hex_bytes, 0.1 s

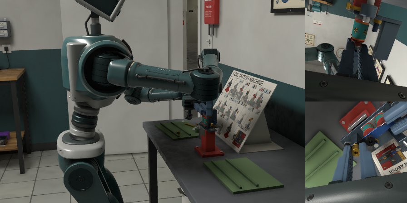R 207 360 1409, 0 100 -1, 27 1 96, 12. L 193 373 1478, 19 17 -97, 98 0 19, 9. Base. Camera 1379, -1 22 98, 100 3 0

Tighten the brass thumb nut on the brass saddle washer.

8008008007FF805A93FFD800800800800800800F19800800800
